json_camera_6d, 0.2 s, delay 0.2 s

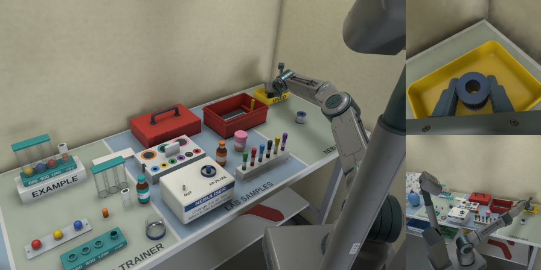R 341 -218 1543, -6 7 100, 100 -3 7, 38. Camera 736, 1 -82 -57
{"arm": {"position": [0.341, -0.218, 1.543], "rotation": [-0.038, -0.997, 0.072, 0.997, -0.034, 0.067], "gripper": 0.038}}

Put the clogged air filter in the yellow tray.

{"arm": {"position": [0.341, -0.215, 1.545], "rotation": [-0.042, -0.996, 0.077, 0.996, -0.036, 0.077], "gripper": 0.034}}
